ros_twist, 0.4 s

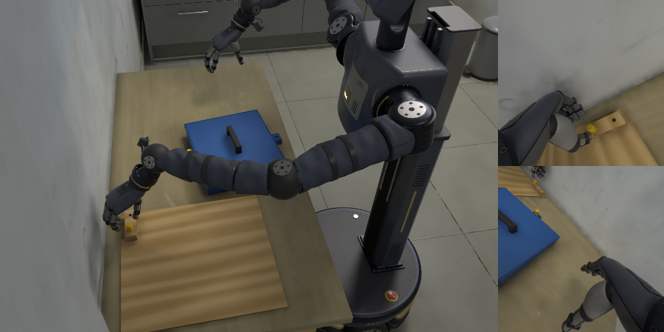R 424 -424 163, 0 0 -100, 97 25 0, 96, tips 15 -12 123, 21 102 125, 4 107 125, -13 107 121, -28 104 102. L 775 155 84, 0 0 -100, -99 -15 0, 30, tips 15 -24 125, 21 -70 125, 4 -69 125, -12 -70 121, -28 -72 109. Base. Camera 595 1012 1040, -13 -72 -69, -98 17 0

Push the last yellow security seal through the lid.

right_twist: {linear: {x: 0.000, y: 0.000, z: 0.000}, angular: {x: 0.00, y: 0.00, z: 0.00}}
right_gripper: {position: 0.096}
right_thumb: {thumb_x: 0.000, thumb_y: 0.000, thumb_z: 0.000}
right_index: {index_x: 0.000, index_y: 0.000, index_z: 0.000}
right_middle: {middle_x: 0.000, middle_y: 0.000, middle_z: 0.000}
right_ring: {ring_x: 0.000, ring_y: 0.000, ring_z: 0.000}
right_little: {little_x: 0.000, little_y: 0.000, little_z: 0.000}
left_twist: {linear: {x: -0.004, y: -0.003, z: -0.050}, angular: {x: 0.00, y: 0.00, z: 0.00}}
left_gripper: {position: 0.030}
left_thumb: {thumb_x: 0.000, thumb_y: 0.000, thumb_z: 0.000}
left_index: {index_x: 0.000, index_y: 0.000, index_z: 0.000}
left_middle: {middle_x: 0.000, middle_y: 0.000, middle_z: 0.000}
left_ring: {ring_x: 0.000, ring_y: 0.000, ring_z: 0.000}
left_little: {little_x: 0.000, little_y: 0.000, little_z: 0.000}
cmd_vel: {linear: {x: 0.000, y: 0.000}, angular: {z: 0.000}}
